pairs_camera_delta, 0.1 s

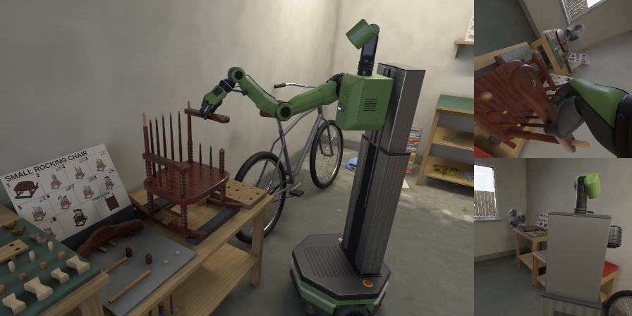R -136 -197 1479, -44 66 61, -55 33 -76, 29, tips 15 24 124, 25 67 125, 6 68 125, -11 43 56. Base. Camera 838, 3 -92 -39

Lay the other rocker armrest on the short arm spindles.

position x=+0 y=+5 z=+2 rotation rx=-0.1 ry=-0.1 rz=+0.3 grip=-15 thumb thumb_x=+3 thumb_y=+27 thumb_z=-8 index index_x=-3 index_y=-15 index_z=-4 middle middle_x=+0 middle_y=-13 middle_z=-5 ring ring_x=+0 ring_y=+0 ring_z=+0 | base forward=+0 left=+0 turn_left=+0.0
